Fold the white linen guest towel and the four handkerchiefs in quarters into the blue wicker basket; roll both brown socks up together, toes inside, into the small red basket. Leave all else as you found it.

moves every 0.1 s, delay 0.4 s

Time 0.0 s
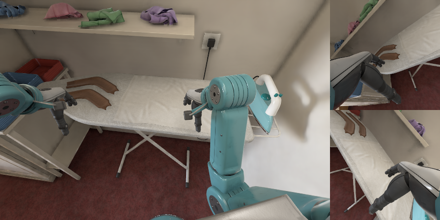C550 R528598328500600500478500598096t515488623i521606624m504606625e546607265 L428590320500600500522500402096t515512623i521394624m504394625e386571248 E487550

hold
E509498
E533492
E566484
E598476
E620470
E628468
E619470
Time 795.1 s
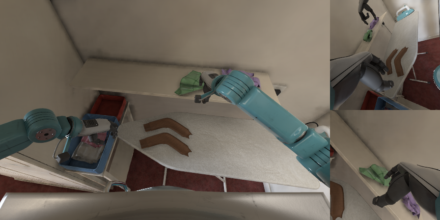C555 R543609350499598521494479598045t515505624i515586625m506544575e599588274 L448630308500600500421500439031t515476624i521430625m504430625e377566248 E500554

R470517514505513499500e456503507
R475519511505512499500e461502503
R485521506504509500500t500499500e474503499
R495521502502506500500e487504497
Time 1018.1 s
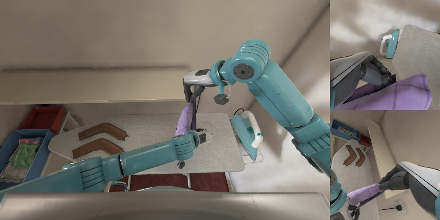C555 R527596330500600500427500568000t516545625i523552626m505548626e599582281 L540650324492576564401500487000t515462625i521451625m504453626e453601268 E500554

hold
hold
hold
hold
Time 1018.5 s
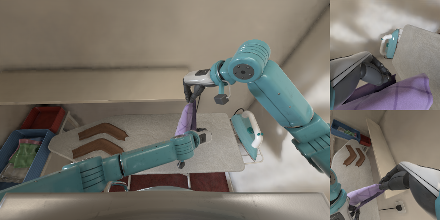C555 R527596330500600500427500568000t516545625i523552626m505548626e599582281 L540650324492576564401500487000t515460624i521452625m503455624e453601268 E500554

hold
hold
hold
hold
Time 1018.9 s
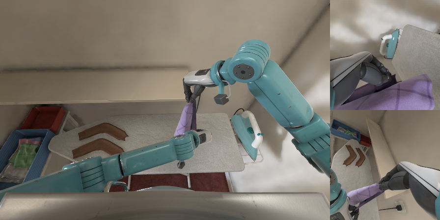C555 R527596330500600500427500568000t516545625i523552626m505548626e599582281 L540650324492576564401500487000t515460624i521452625m505454625e453601268 E500554

hold
hold
hold
hold
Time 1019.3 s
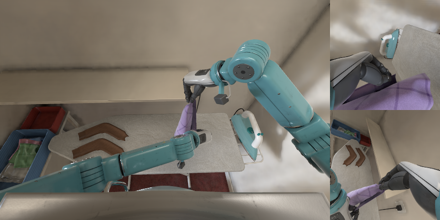C555 R527596330500600500427500568000t516545625i523552626m505548626e599582281 L540650324492576564401500487000t515460624i521452625m505454625e453601268 E500554

hold
hold
hold
hold
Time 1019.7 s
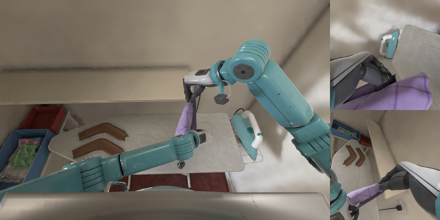C555 R527596330500600500427500568000t516545625i523552626m505548626e599582281 L540650324492576564401500487000t515460624i521452625m505454625e453601268 E500554

hold
hold
hold
hold
hold
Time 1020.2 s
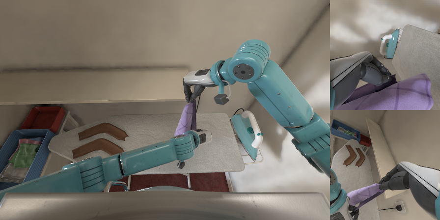C555 R527596330500600500427500568000t516545625i523552626m505548626e599582281 L540650324492576564401500487000t515460624i521452625m505454625e453601268 E500554

hold
hold
hold
hold
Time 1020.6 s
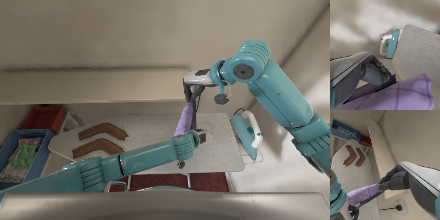C555 R527596330500600500427500568000t516545625i523552626m505548626e599582281 L540650324492576564401500487000t515460624i521452625m505454625e453601268 E500554

R501500502500501500500 L500498497499500500500
R502500504500502500500 L499495493497500500500
R504500506500503500500 L499491488495500499500
R505500508500505500500 L499488484494500499500
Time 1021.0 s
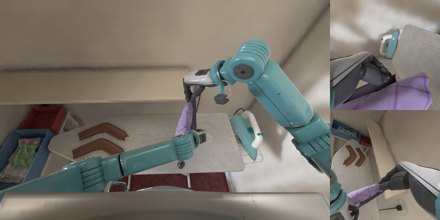C555 R527596330500600500427500568000t516545625i523552626m505548626e599582281 L540650324492576564401500487000t515460624i521452625m505454625e453601268 E500554

R507500510501506500500 L498485482493500499500
R508500511501507500500 L498482481492500499500
R509501510500507500500 L498481482491500499500
R510501508500507500500 L497481484491500499500
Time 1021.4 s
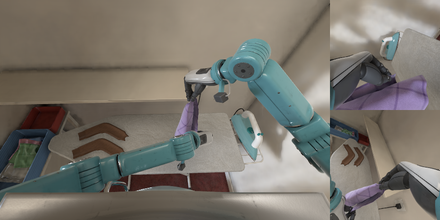C555 R528596331500600500429500570000t516545625i523552626m505548626e599582281 L540648321492579561401500487000t515460624i521452625m505454625e451601268 E500554

R511500505500507499500 L497481486492500499500
R511500503500507499500 L497480488491500499500
R512500501500507500500 L496479491491499499500
R513501500500507500500 L495479492491498499500
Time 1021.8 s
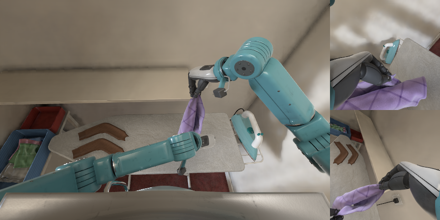C555 R532596336500600500437500577000t516545625i523552626m505548626e599582281 L539640312494587550401501487000t515460624i521452625m505454625e448602268 E500554

R513501500500507500500 L493479493490498499500
R514501500500506500500 L492479493490499499500
R514501500500506500500 L491478494491499499500
R515501499500507500500 L490477494491498499500
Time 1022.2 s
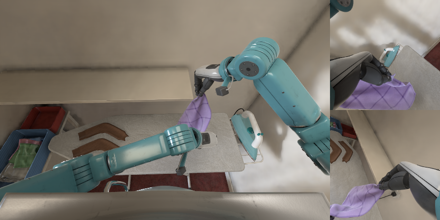C555 R536596337500600500444500583000t516545625i523552626m505548626e601582279 L537632307495592540401501487000t515460624i521452625m505454625e447601270 E500554

R516501499500507500500 L488476495491498499500
R517501500500506500500 L488476496491499499500
R518501500500506500500 L487476497490499498500
R518501500500506499500 L486476498490498498500
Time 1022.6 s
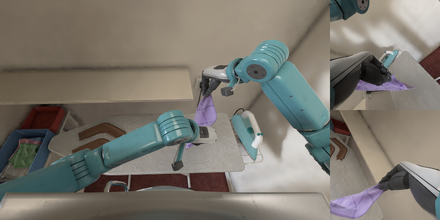C555 R543597337500600500454500589000t516545625i523552626m505548626e605582276 L533622303497597525401501484000t515460624i521452625m505454625e446600272 E500554

R517501500500506499500 L487478498491498499500e493490514
R514501500500506500500 L489480499493499500500e490486518
R511501500500504500500 L491485501495500500500e490488515
R508500500500502500500 L493490501496500499500e492492510
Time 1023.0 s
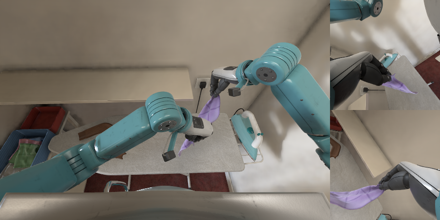C555 R551597337500600500462500593000t516545625i523552626m505548626e609581272 L528611300499599511402501482000t515460624i521452625m505454625e445598274 E500554

L496495500e496496506
R502500500500501500500 L499498500e499498502
hold
hold
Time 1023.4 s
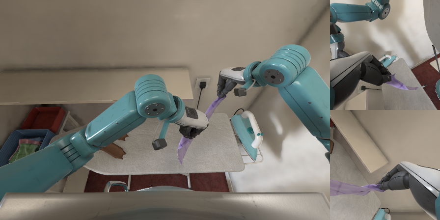C555 R556597337500600500469500595000t516545625i523552626m505548626e612581269 L523603300500600502402500481000t515460624i521452625m505454625e441593280 E500554

hold
hold
hold
R500500500
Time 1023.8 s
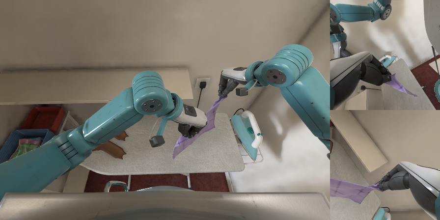C555 R557597337500600500470500595000t516545625i523552626m505548626e612581269 L523602300500600500402500481000t515460624i521452625m505454625e440592282 E500554

hold
hold
hold
hold
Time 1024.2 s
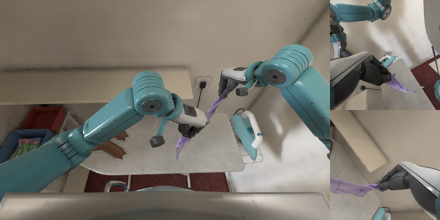C555 R557597337500600500470500595000t516545625i523552626m505548626e612581269 L523602300500600500402500481000t515460624i521452625m505454625e440592282 E500554

hold
hold
hold
hold
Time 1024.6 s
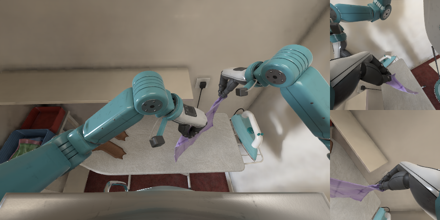C555 R557597337500600500470500595000t516545625i523552626m505548626e612581269 L523602300500600500402500481000t515460624i521452625m505454625e440592282 E500554

hold
hold
hold
hold
